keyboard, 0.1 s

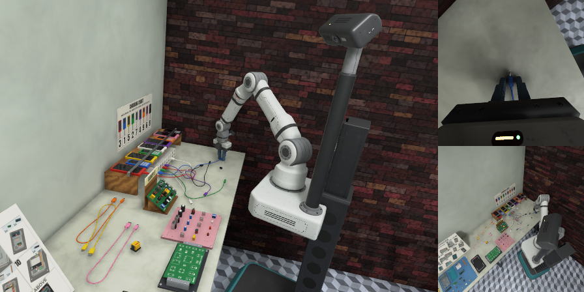R 102 736 1653, 8 99 10, 75 1 -66, 23. Base. Camera 1549, 4 37 93, 99 -12 0

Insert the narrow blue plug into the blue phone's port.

> x23
